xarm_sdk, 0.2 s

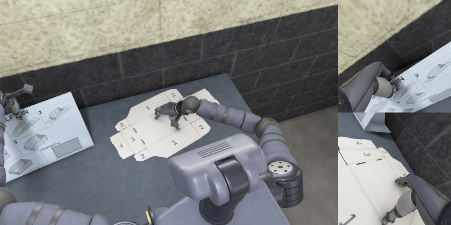R 585 -69 15, 2 1 -100, 79 61 2, 96, tips 14 -11 123, 21 106 124, 4 109 125, -13 107 122, -28 104 102. L 643 488 258, -7 -1 -100, -98 -17 7, 0, tips 15 -39 124, 21 -51 126, 4 -52 125, -12 -54 121, -27 -62 108. Camera -96 170 1069, 56 -20 -80, -34 -94 0
right.set_servo_cartesian([585.5, -68.6, 15.0, 178.9, 0.3, 127.5])
right.set_gripper_position(850)
right.move_thumb(14.1, -11.0, 123.3)
right.move_index(21.1, 105.6, 124.2)
right.move_middle(4.0, 108.9, 124.6)
right.move_ring(-12.5, 106.7, 121.6)
right.move_little(-28.1, 104.4, 102.2)
left.set_servo_cartesian([643.1, 488.1, 258.1, 176.2, 0.0, -80.5])
left.set_gripper_position(0)
left.move_thumb(15.1, -39.3, 123.8)
left.move_index(21.1, -50.9, 125.7)
left.move_middle(4.1, -52.3, 125.0)
left.move_ring(-12.3, -54.3, 121.2)
left.move_little(-27.0, -61.9, 108.5)

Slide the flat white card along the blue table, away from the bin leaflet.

right.set_servo_cartesian([555.3, -77.9, 10.9, 179.9, -0.2, 122.0])
right.move_thumb(16.1, -13.0, 123.3)
right.move_middle(4.0, 104.8, 126.5)
left.set_servo_cartesian([659.3, 490.0, 251.9, 177.5, 0.4, -80.5])
left.set_gripper_position(3)
left.move_thumb(20.3, -65.5, 111.8)
left.move_index(19.2, -32.7, 117.4)
left.move_middle(4.1, -46.0, 121.2)
left.move_ring(-12.0, -52.6, 120.0)
left.move_little(-26.9, -61.5, 108.4)
